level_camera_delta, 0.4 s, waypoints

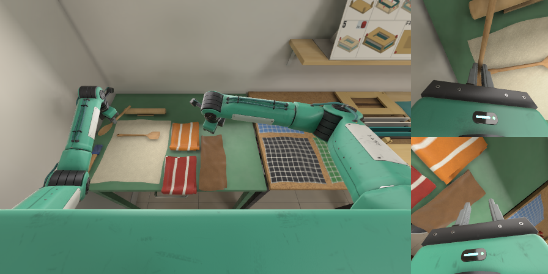R 42 573 455, 8 95 30, 40 -31 86, 44. L -496 646 554, -10 98 16, 90 16 -41, 10. Base. Head 0 55. Camera 1506, 0 82 57, 100 0 0

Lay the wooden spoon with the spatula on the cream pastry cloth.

R500500500 L545499488500554499496 B500500500
